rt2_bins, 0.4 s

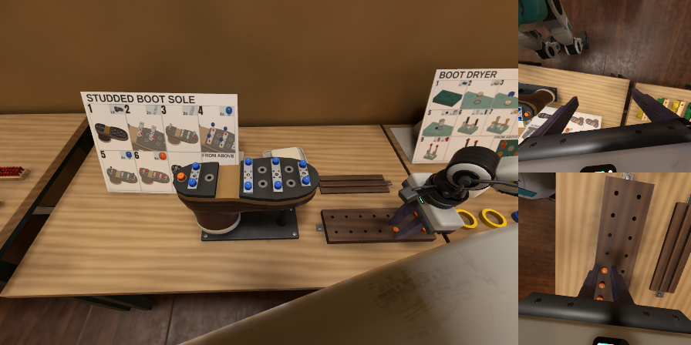R 253 -450 756, 0 0 -100, 96 -29 0, 27. L 365 381 1088, 0 0 -100, 0 100 0, 128. Base. Head -18 52. Camera 141 -23 1305, 59 -19 -79, -31 -95 0

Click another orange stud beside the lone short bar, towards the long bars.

0 128 128 128 128 128 128 254 128 128 128 128 128 128 0 128 128 128 128 128
